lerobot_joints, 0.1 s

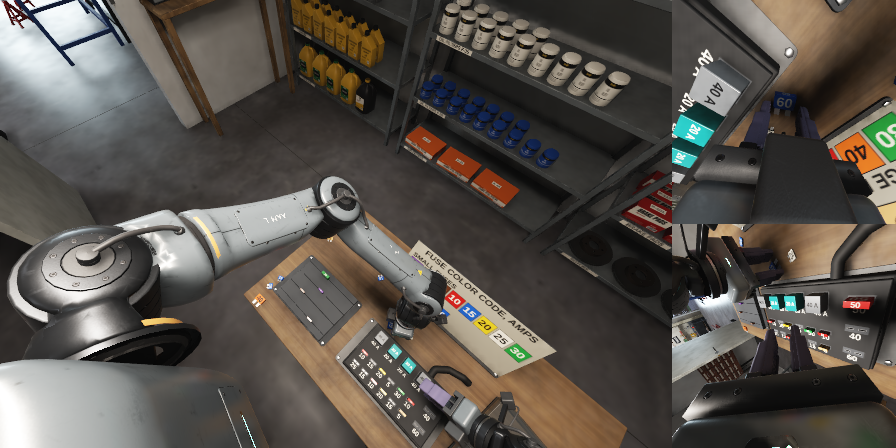R joints 74 46 -120 104 -22 14 -49, 362 -88 145, -13 69 -71, 13 -70 -70, 21. L joints 63 13 -109 72 -58 -18 -80, 425 67 21, 0 0 -100, 76 66 0, 38. Torso joints 737. Base. Camera 196 55 893, 26 40 -88, 84 -55 0
{"right_j1.pos": 74.1, "right_j2.pos": 46.3, "right_j3.pos": -120.2, "right_j4.pos": 103.9, "right_j5.pos": -21.5, "right_j6.pos": 14.1, "right_j7.pos": -48.9, "right_grip.pos": 22, "left_j1.pos": 62.8, "left_j2.pos": 12.8, "left_j3.pos": -109.2, "left_j4.pos": 72.1, "left_j5.pos": -57.9, "left_j6.pos": -17.9, "left_j7.pos": -80.3, "left_grip.pos": 40, "t1.pos": 737.4, "forward.pos": 0.0, "left.pos": 0.0, "turn_left.pos": 0.0}

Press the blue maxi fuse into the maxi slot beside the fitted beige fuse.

{"right_j1.pos": 74.1, "right_j2.pos": 46.3, "right_j3.pos": -120.2, "right_j4.pos": 103.9, "right_j5.pos": -21.5, "right_j6.pos": 14.2, "right_j7.pos": -49.0, "right_grip.pos": 22, "left_j1.pos": 62.2, "left_j2.pos": 12.5, "left_j3.pos": -109.5, "left_j4.pos": 71.0, "left_j5.pos": -57.1, "left_j6.pos": -17.8, "left_j7.pos": -81.0, "left_grip.pos": 40, "t1.pos": 737.4, "forward.pos": -0.1, "left.pos": 0.0, "turn_left.pos": 0.0}
